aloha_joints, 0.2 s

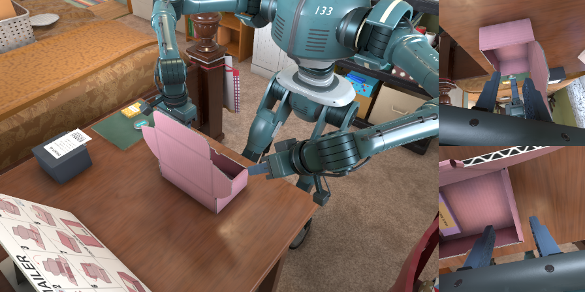R joints 96 22 -106 78 99 -80 52, 529 -106 117, -1 -2 -100, 3 -100 2, 51. L joints 93 51 -98 80 135 -65 86, 537 182 190, 2 -71 -71, 93 -24 27, 33. Torso joints 379. Base. Camera 969 447 724, -54 -49 -68, -67 74 0
[1.627, 0.886, -1.711, 1.396, 2.361, -1.135, 1.507, 0.30, 1.683, 0.392, -1.842, 1.364, 1.722, -1.391, 0.915, 0.46, 0.379, 0.000, 0.000, 0.000]

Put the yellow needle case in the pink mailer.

[1.632, 0.887, -1.711, 1.398, 2.361, -1.138, 1.511, 0.30, 1.703, 0.555, -1.859, 1.445, 1.719, -1.389, 0.840, 0.46, 0.376, 0.000, 0.000, 0.000]
